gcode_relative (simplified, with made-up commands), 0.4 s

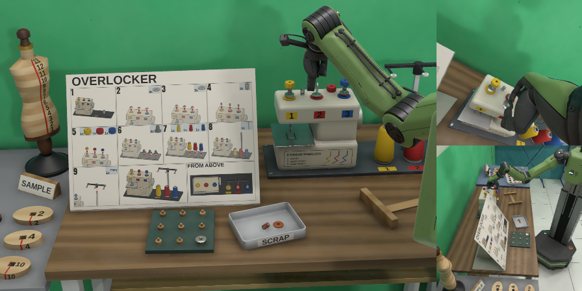R 586 -478 248, 0 1 -100, 48 -88 -1, 9, tips 18 30 107, 18 63 108, 7 45 64, -10 42 57. Base. Camera -72 757 856, 54 -69 -48, -80 -60 -3

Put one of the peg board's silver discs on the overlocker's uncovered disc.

G91 G1 X9.8 Y-50.0 Z-3.6 A-0.1 B-0.1 C-2.4 S0.0
